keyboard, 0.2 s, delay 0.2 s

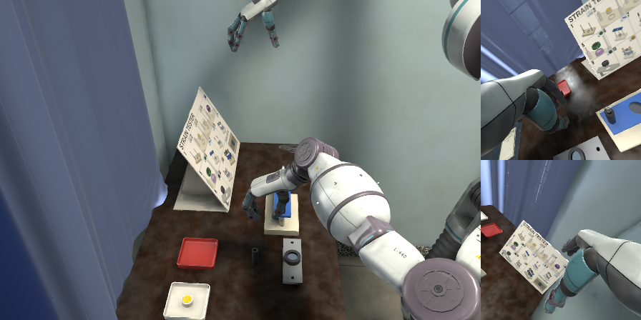R 38 507 1359, 0 100 0, -99 0 -16, 119, tips 21 -14 152, 30 130 154, 6 130 155. L 57 816 862, -2 100 1, 100 2 -9, 29, tips 21 -33 153, 33 -82 155, 9 -83 154. Base. Camera 976, -1 59 81, 100 2 0

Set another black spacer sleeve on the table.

L> d20 r10 w29 x1
